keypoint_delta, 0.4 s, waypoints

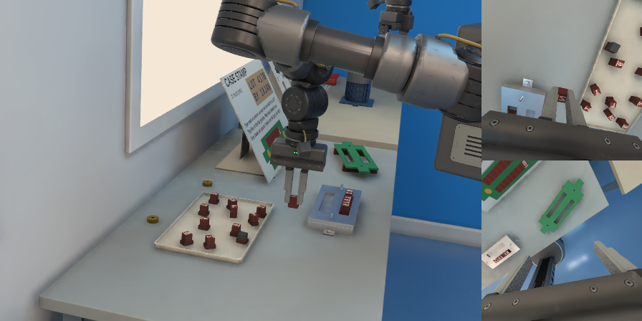R 431 228 1715, 0 100 0, 60 0 80, 110. L 149 478 1233, 0 100 0, -97 0 24, 15. Camera 561, 2 31 95, 100 -7 0

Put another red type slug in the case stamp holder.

R500500500 L610511553507501499497500501
